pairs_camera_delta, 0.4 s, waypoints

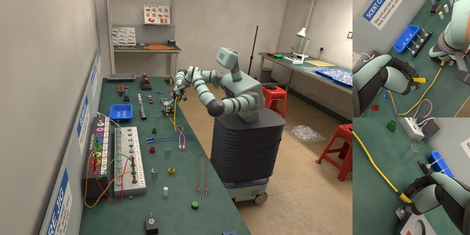R -61 -26 1675, -5 89 46, -89 17 -42, 19, tips 12 24 104, 20 56 106, 5 56 106. L 14 -115 1532, 4 87 49, 100 -3 -2, 6, tips 13 -31 104, 20 -49 105, 5 -49 105. Base. Camera 747, 5 -89 -45

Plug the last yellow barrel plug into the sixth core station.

R: position x=-2 y=-2 z=+0 rotation rx=+0.1 ry=+0.0 rz=+0.0 grip=+3 thumb thumb_x=+1 thumb_y=-4 thumb_z=+1 index index_x=+0 index_y=+0 index_z=+0 | L: position x=-2 y=+1 z=+0 rotation rx=+0.0 ry=+0.0 rz=-0.1 grip=-6 thumb thumb_x=+1 thumb_y=-7 thumb_z=-2 index index_x=-1 index_y=+5 index_z=-2 middle middle_x=+0 middle_y=+3 middle_z=-1 | base forward=+0 left=+0 turn_left=+0.0
